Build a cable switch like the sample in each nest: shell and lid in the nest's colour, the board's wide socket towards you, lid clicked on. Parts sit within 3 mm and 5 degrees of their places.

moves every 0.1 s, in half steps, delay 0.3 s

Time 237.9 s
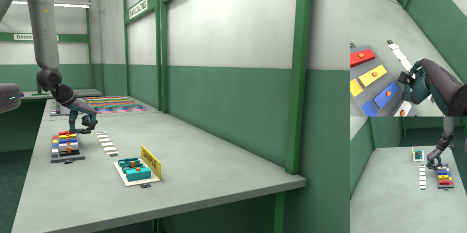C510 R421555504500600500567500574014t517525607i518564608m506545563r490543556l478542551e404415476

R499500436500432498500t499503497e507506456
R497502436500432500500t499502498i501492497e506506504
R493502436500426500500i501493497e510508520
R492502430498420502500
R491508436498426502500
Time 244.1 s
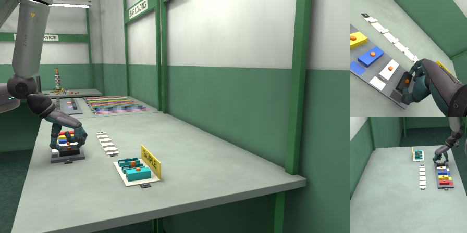C510 R419559474501600500588499547027t515517615i516574616m506544574r490540566l479539559e416422460

R498408494t501506499i500498497
R496388490t501506499i500495497
R499394470t500503500
R501412448500498500500
R504434430
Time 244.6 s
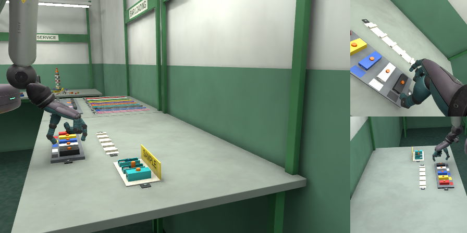C510 R419550474500600500588500547046t515505618i515590621m506544574r490540566l479539559e402411457

R504460428
R501484440
R499498462
hold
R498500496
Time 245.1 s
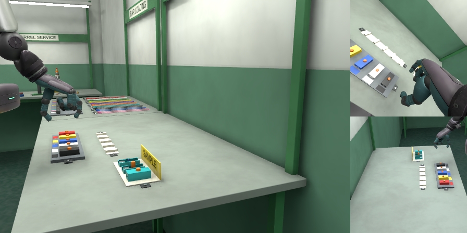C510 R419532465500600500588500547041t515508618i515586619m506544574r490540566l479539559e369396448

hold
hold
hold
hold
hold
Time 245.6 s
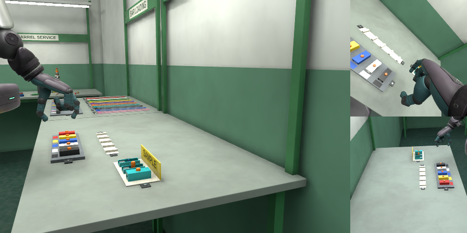C510 R419531458500600500588500547041t515508618i515586619m506544574r490540566l479539559e369396447

hold
hold
hold
hold
hold
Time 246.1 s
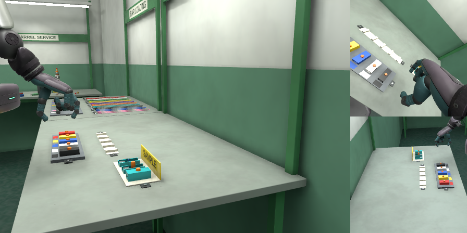C510 R419531458500600500588500547041t515508618i515586619m506544574r490540566l479539559e369396447

done
